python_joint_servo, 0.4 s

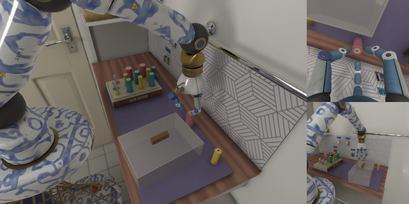R joints 0 35 11 88 -6 52 -86, 592 77 101, 9 3 -100, -14 99 2, 43, tips 0 -30 147, 25 15 147, -26 14 146. Torso joints 528. Base. Camera 430 -358 523, 5 75 -66, 99 -10 -3
arm.servo_j([-0.005, 0.611, 0.187, 1.535, -0.112, 0.910, -1.496])
arm.gripper.move(0.043)
arm.move_thumb(0.000, -0.030, 0.147)
arm.move_index(0.025, 0.015, 0.147)
arm.move_middle(-0.026, 0.014, 0.146)
torso.move(0.528)
base.move(0.000, 0.000, 0.000)

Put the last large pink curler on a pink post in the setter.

arm.servo_j([-0.003, 0.616, 0.185, 1.533, -0.114, 0.896, -1.496])
arm.move_thumb(0.000, -0.029, 0.147)
arm.move_index(0.025, 0.014, 0.147)
